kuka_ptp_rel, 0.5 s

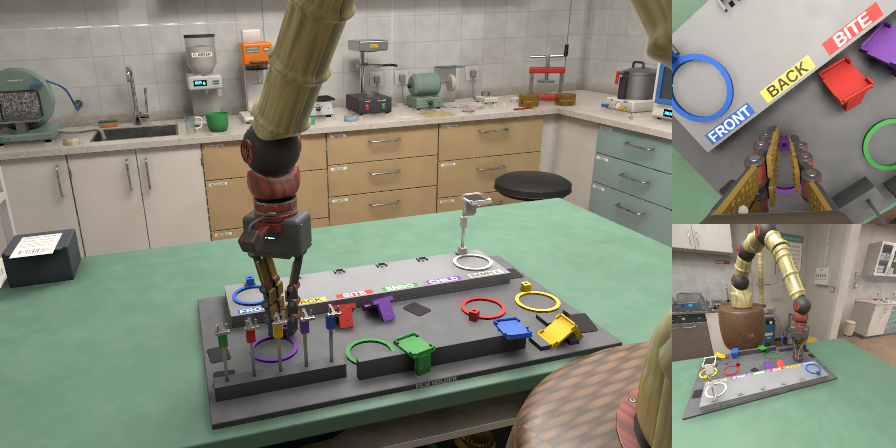R joints -10 34 32 79 0 35 57, 645 110 36, 0 0 -100, -72 -69 0, 12. Torso joints 357. Base. Camera -114 394 483, 84 -42 -34, -46 -89 -3

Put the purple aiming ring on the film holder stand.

PTP_REL {A1 1.92, A2 -2.21, A3 -1.00, A4 0.76, A5 -0.07, A6 2.52, A7 -3.88}
GRIP(9.2)
